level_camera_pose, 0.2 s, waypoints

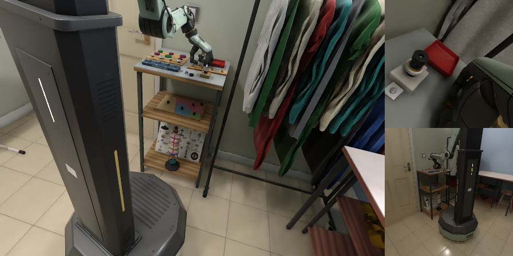R 94 388 1098, -2 100 0, 99 2 -14, 17, tips 22 31 129, 23 81 131, 8 53 89, -13 48 80. Base. Camera 1209, 8 60 80, 99 -13 0
R523597524498600500599502486017t500500500i500500500m500500500r500500500 B500500500

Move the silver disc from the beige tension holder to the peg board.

R524593525498600500599502486021t500497500i499503500
